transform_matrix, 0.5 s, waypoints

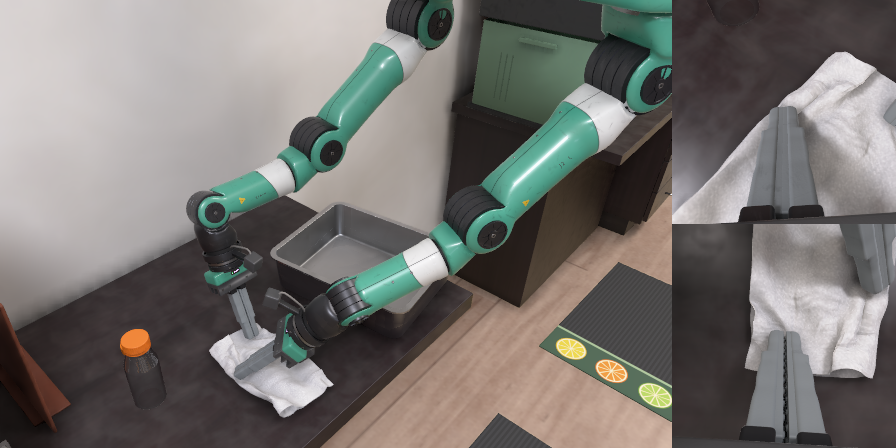R 459 -168 760, -2 35 -94, 100 4 0, 1. L 524 -103 756, 54 -52 -67, -69 -72 0, 0. Base. Camera 871 499 1524, -57 -60 -56, -73 68 0
right matrix: -0.032 0.999 -0.017 0.459 0.935 0.036 0.352 -0.168 0.353 -0.005 -0.936 0.760; gripper: 0.001
left matrix: 0.481 -0.691 0.539 0.524 -0.460 -0.722 -0.516 -0.103 0.746 0.000 -0.665 0.756; gripper: 0.000
base: 0.000 0.000 0.000

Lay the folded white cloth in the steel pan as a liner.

right matrix: -0.035 0.999 -0.013 0.460 0.934 0.037 0.356 -0.169 0.356 0.000 -0.935 0.770; gripper: 0.011
left matrix: 0.487 -0.694 0.531 0.519 -0.466 -0.720 -0.513 -0.100 0.739 0.002 -0.674 0.772; gripper: 0.011
